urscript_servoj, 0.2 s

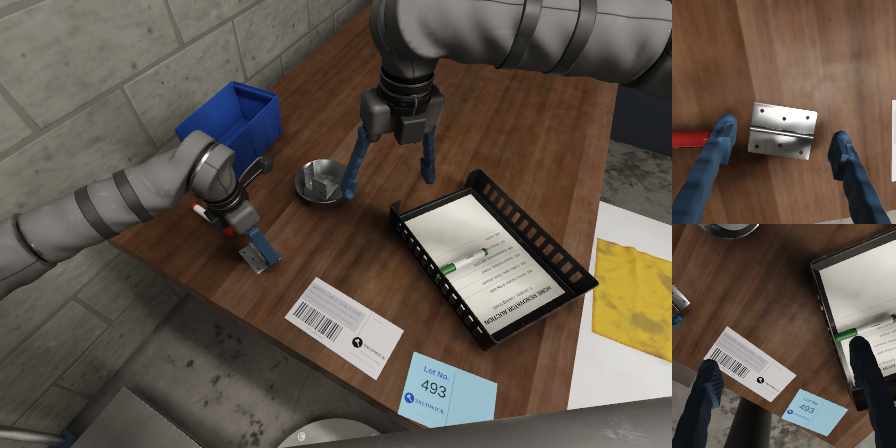R joints 95 39 -89 111 131 -112 101, 472 -136 1004, 0 0 -100, 14 -99 0, 124. L joints 57 35 -72 103 -149 101 -23, 512 110 812, 10 -14 -99, -82 -57 0, 92. Camera 93 -8 1418, 59 -7 -80, -11 -99 0
servoj([1.6502, 0.6725, -1.5612, 1.9440, 2.2885, -1.9565, 1.7703]) # right
rq_move(0) # right
servoj([0.9983, 0.6157, -1.2640, 1.8003, -2.5971, 1.7549, -0.4080]) # left
rq_move(66) # left

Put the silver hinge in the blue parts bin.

servoj([0.9631, 0.6015, -1.2786, 1.7524, -2.5983, 1.6868, -0.3941]) # left
